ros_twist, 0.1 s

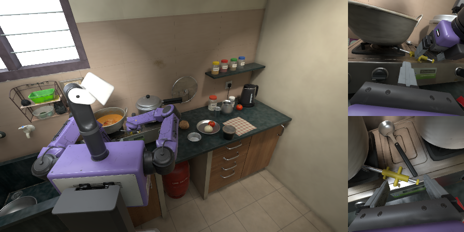R 620 8 159, 57 15 -81, 25 -97 0, 90. L 516 87 156, 98 11 -14, 11 -99 0, 0. Base. Camera -432 -299 974, 83 -1 -55, -4 -100 -5

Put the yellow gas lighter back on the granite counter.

right_twist: {linear: {x: 0.027, y: 0.003, z: -0.037}, angular: {x: 0.00, y: 0.00, z: 0.00}}
right_gripper: {position: 0.090}
left_twist: {linear: {x: 0.000, y: 0.000, z: 0.000}, angular: {x: 0.00, y: 0.00, z: 0.00}}
left_gripper: {position: 0.000}
cmd_vel: {linear: {x: 0.000, y: 0.000}, angular: {z: 0.00}}
